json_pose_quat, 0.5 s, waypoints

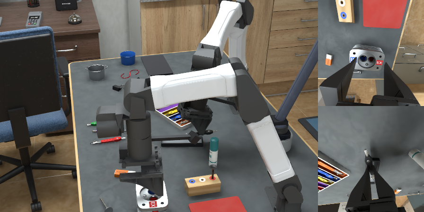R 239 -36 43, 24 4 -97, -17 98 0, 12. L 399 298 121, -1 3 -100, 1 100 3, 75. Camera 451 1118 815, -6 -86 -50, -100 7 -1
{"right": {"position": [0.239, -0.036, 0.043], "rotation": [0.121, -0.086, 0.989, 0.010], "gripper": 0.012}, "left": {"position": [0.399, 0.298, 0.121], "rotation": [0.008, -0.006, -1.000, -0.014], "gripper": 0.075}}

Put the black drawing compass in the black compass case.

{"right": {"position": [0.291, -0.034, 0.038], "rotation": [0.122, 0.035, 0.992, -0.006], "gripper": 0.002}, "left": {"rotation": [0.007, -0.006, -1.000, -0.014]}}
